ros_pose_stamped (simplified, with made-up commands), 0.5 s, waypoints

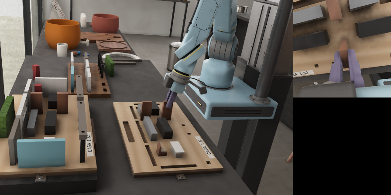R 387 317 80, 24 0 -97, 0 -100 0, 10. Base. Camera 719 1223 508, -24 -89 -40, -97 22 11
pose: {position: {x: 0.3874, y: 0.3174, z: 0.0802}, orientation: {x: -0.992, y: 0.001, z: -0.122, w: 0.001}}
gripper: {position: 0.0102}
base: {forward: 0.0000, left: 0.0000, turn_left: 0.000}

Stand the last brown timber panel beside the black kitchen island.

pose: {position: {x: 0.3873, y: 0.3185, z: 0.0783}, orientation: {x: -0.992, y: 0.001, z: -0.122, w: -0.001}}
gripper: {position: 0.0306}
base: {forward: 0.0000, left: 0.0004, turn_left: 0.000}
